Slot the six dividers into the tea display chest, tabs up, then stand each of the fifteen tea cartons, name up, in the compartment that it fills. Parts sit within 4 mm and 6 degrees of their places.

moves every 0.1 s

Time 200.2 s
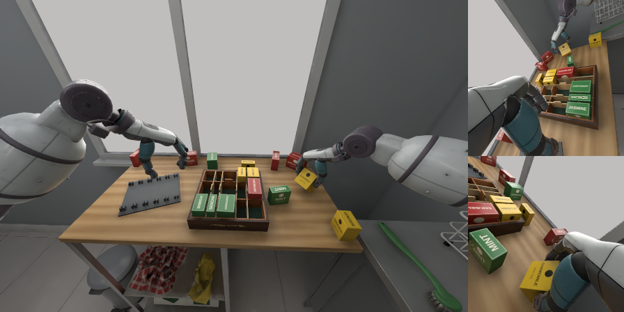C532 R579610379498600500455499589061t521515653i530597655m505597655e658559263 L446578350500600499421500439066t522485653i530399655m505399654e352585276 E502532

R490504497517500467500
R491508497516500469500t501520498
R491510498514500472500
R494512498510500479500i499488499e489507517
R496513499507500486500
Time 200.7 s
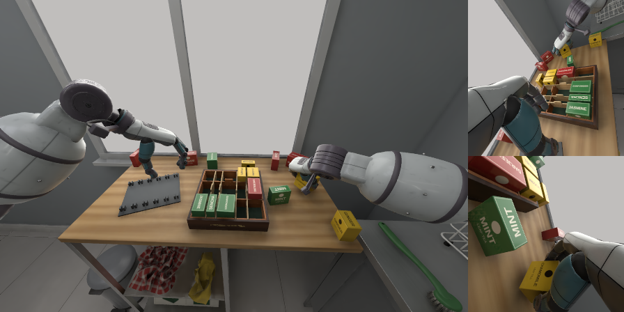C532 R576613379551582527454499589062t521515653i530597655m506597655e653562271 L446577350500600499421500439066t522485653i530399655m505399654e352584276 E502532

R499513499504500492500
R499511499501500496500
R500508500
R500505500
hold
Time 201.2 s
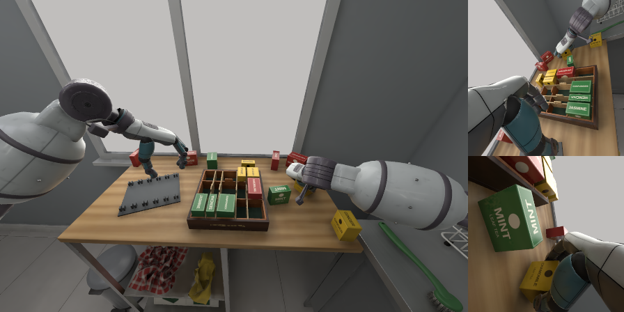C532 R576617379557577530455499589062t521515653i530597655m506597655e651564273 L446577350500600500421500439066t522485653i530399655m505399654e352584276 E502532

hold
Rt502519498i500489498m500493499
hold
Rt501514499i500491499m500495499
R500501500t500505500i500497500m500498500
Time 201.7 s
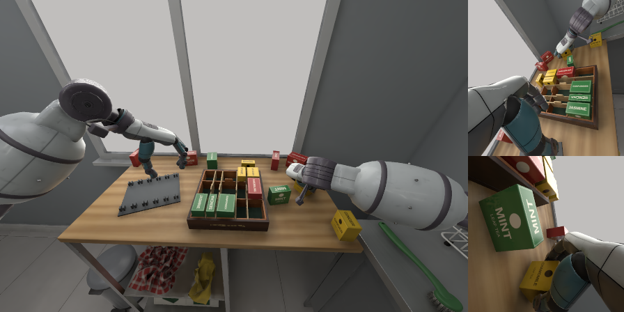C532 R576617379557577530454499589062t522514653i530597655m506597655e651565273 L446577350500600500421500439066t522485653i530399655m505399654e352584276 E502532

R500502500t499500500i500500501m500501500
Rt499500500i500501500
Rt499500500m500501500
Rt499500500i500501500
Rt500498500i500503500m500503500
R500499500500500501500t500494500i500508500m500508500
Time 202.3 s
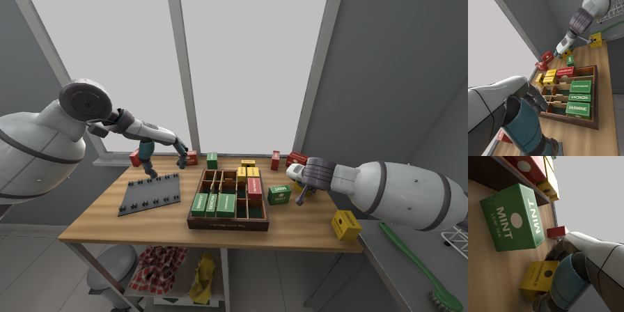C532 R576618379557577530454499589068t521512653i530600655m506600655e651565273 L446577350500600500421500439066t522485653i530399655m505399654e352584276 E502532

R500499501499500503500t500491499i500510499m500510499
R502497501496500507500t500492500i500510500m500510500
R504495501493500512500t500496500i500506500m500506500
R505491502490500519500t500499500m500503500
R506490503488500524500t500501500
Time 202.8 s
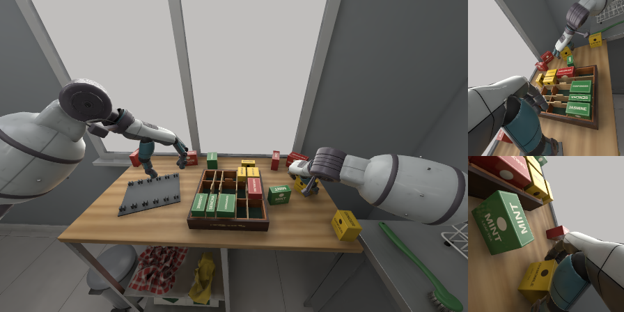C532 R577617379546585524454500589089t521503653i530612655m506612655e654563270 L446577350500600500421500439066t522485653i530399655m505399654e352584276 E502532

R508489503487500526500e511490483
R507491503487500526500e509491486
R506492503489500522500
R504495502492500517500
R503496502495500510500
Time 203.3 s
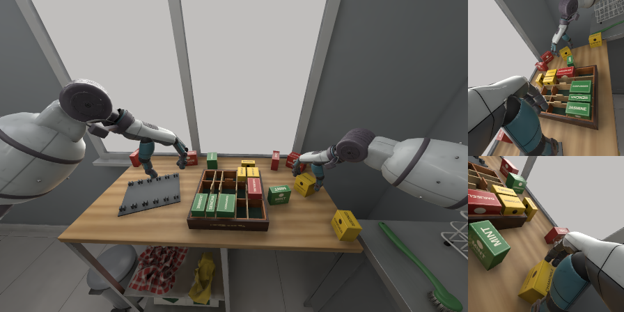C532 R578612379505600503454499589088t521503653i530612655m506612655e657559264 L446577350500600500421500439066t522485653i530399655m505399654e352584276 E502532

R502498501497500505500
hold
hold
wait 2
Rt500502500i500499500m500498500
Rt500506500i500496500m500495500
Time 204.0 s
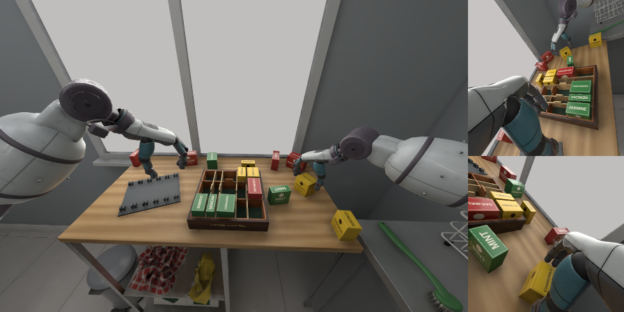C532 R578612379500600500454500589086t521504653i530612655m506611655e657560264 L446577350500600500421500439066t522485653i530399655m505399654e352584276 E502532

Rt500509500i500492500m500492500
Rt500510500i500490500m500490500
Rt500511500i500490500m500489500
Rt500509500i500490500m500495500
Rt500498500i500500499m500499500
Rt500504499i500498499m500498499
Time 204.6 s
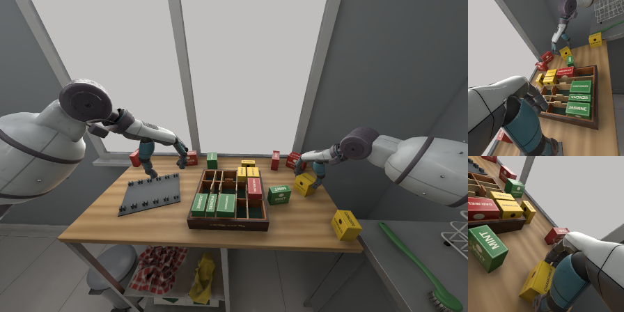C532 R578612379500600500454500589066t521514653i530600654m506600655e657560264 L446577350500600500421500439066t522485653i530399655m505399654e352584276 E502532

Rt501511499i500494499m500496499
Rt501517499i500490500m500495499
hold
Rt501517498i500488499m500492499
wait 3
R500495500 L501500504500501500500t500502500i500499500m500498500
R500487500 L503500510500502500500t500504500i500496500m500496500
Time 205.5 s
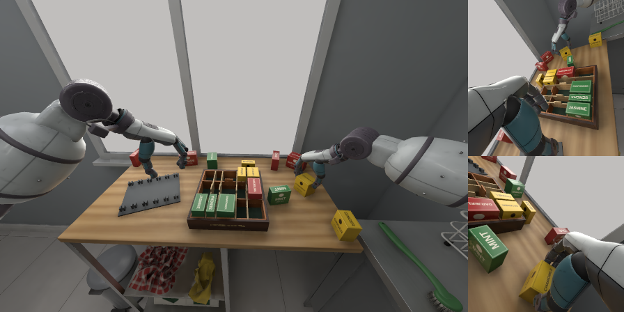C532 R578611379500600500454500589062t522516653i530599655m506599655e657559264 L446577350500600500420500439067t522486653i530399655m505398654e352585277 E502532

R500472500 L509500525500506500500
R500460500 L514501540500509500500
R500453501e500484503 L518500553500512500500
R498456501500501500500e498484506 L520500561500514500500
R489467502500502500500e496488509 L522500564501514501500
